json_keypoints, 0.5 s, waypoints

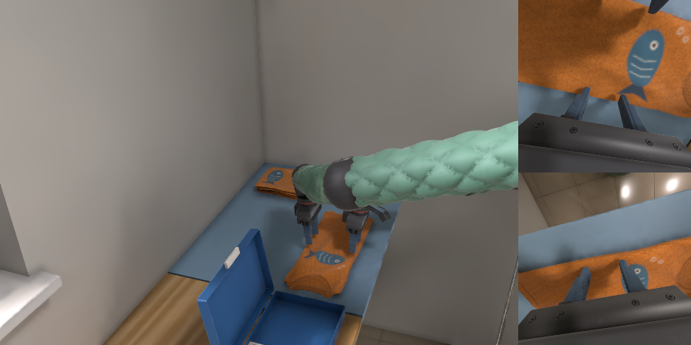R 549 -348 49, 7 -1 -100, 15 99 0, 52. L 689 -370 47, -9 2 -100, 15 99 0, 52. Base. Camera 448 1051 1008, 25 -86 -45, -97 -25 -5
{"right": {"points": [541.3, -347.1, 168.3, 544.1, -383.7, 48.5, 554.8, -312.7, 48.6]}, "left": {"points": [699.5, -372.3, 166.3, 694.1, -334.8, 46.9, 683.5, -405.7, 46.6]}, "base": [0.0, 0.0, 0.000]}

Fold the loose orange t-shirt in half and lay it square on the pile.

{"right": {"points": [542.8, -346.9, 140.3, 545.8, -383.5, 20.5, 556.7, -312.6, 20.6]}, "left": {"points": [699.3, -371.7, 139.4, 694.0, -334.2, 20.0, 683.2, -405.0, 19.8]}, "base": [0.1, -0.1, 0.000]}
